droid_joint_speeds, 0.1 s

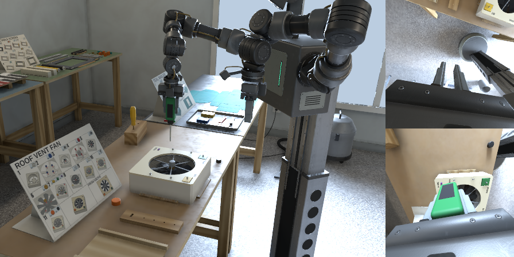R joints 109 39 -115 121 -71 5 111, 456 -269 283, 1 -1 -100, -86 51 -1, 42. L joints 142 46 -122 129 -75 32 -50, 404 316 454, 0 0 -100, -61 -79 0, 20. Torso joints 927. Base. Camera 1016 1317 878, -36 -85 -38, -93 38 3

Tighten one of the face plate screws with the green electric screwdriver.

[-0.04, -0.14, 0.05, -0.01, 0.01, 0.00, 0.13, 0.71, -0.01, -0.02, 0.00, -0.01, 0.01, -0.01, 0.01, 0.82, 0.003, 0.000, 0.000, 0.00]
